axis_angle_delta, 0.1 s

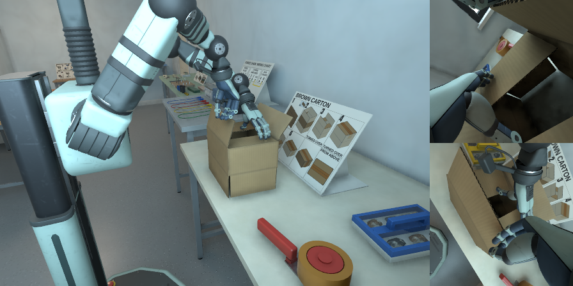R 411 -52 1056, -42 -10 -90, 89 17 -43, 3, tips 13 31 105, 18 49 106, 3 44 104, -10 47 102. L 538 -18 956, 0 -5 -100, -8 100 -5, 81, tips 11 31 88, 18 -110 89, 2 -111 91, -11 -112 87. Base. Camera 146 -786 1282, 29 88 -38, 94 -33 -5

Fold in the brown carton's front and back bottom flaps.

right position: 2.3 0.0 -1.6; rotation: 0.31 -0.60 0.74 0.7; gripper: 0.5; thumb: 0.0 0.0 0.1; middle: 0.0 0.4 0.2; ring: 0.0 0.3 0.1
left position: -0.1 0.2 -0.5; rotation: 0.78 0.61 -0.13 0.9; thumb: 0.2 0.0 0.1; index: 0.0 0.0 0.0; middle: 0.2 0.8 0.5; ring: 0.0 0.0 0.0
base: 0.0 0.0 0.0
